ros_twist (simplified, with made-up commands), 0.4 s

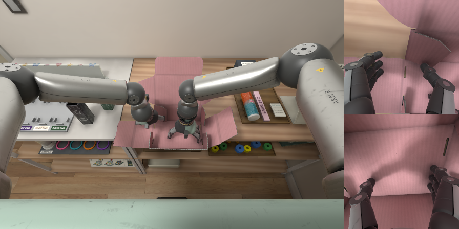R 455 -56 878, 0 0 -100, -1 -100 0, 123, tips 0 -71 145, 23 70 147, 0 70 147, -23 69 147. L 539 105 900, 43 -1 -90, -2 -100 1, 86, tips 0 53 145, 23 -50 147, 0 -51 147, -23 -50 147. Base. Head 0 56. Camera 123 2 1561, 56 0 -83, 0 -100 0

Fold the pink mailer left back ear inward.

right_twist: {linear: {x: 0.000, y: 0.000, z: 0.000}, angular: {x: 0.00, y: 0.00, z: 0.00}}
right_gripper: {position: 0.107}
right_thumb: {thumb_x: 0.000, thumb_y: -0.006, thumb_z: -0.001}
right_index: {index_x: 0.000, index_y: 0.002, index_z: 0.001}
right_middle: {middle_x: 0.000, middle_y: 0.003, middle_z: -0.001}
right_ring: {ring_x: 0.000, ring_y: 0.004, ring_z: -0.001}
left_twist: {linear: {x: 0.000, y: 0.000, z: 0.000}, angular: {x: 0.00, y: 0.00, z: 0.00}}
left_gripper: {position: 0.086}
left_thumb: {thumb_x: 0.000, thumb_y: -0.002, thumb_z: 0.003}
left_index: {index_x: 0.000, index_y: 0.000, index_z: 0.000}
left_middle: {middle_x: 0.000, middle_y: 0.000, middle_z: 0.000}
left_ring: {ring_x: 0.000, ring_y: 0.000, ring_z: 0.000}
cmd_vel: {linear: {x: 0.000, y: 0.000}, angular: {z: 0.000}}
head: {pan: 0.00, tilt: 0.00}
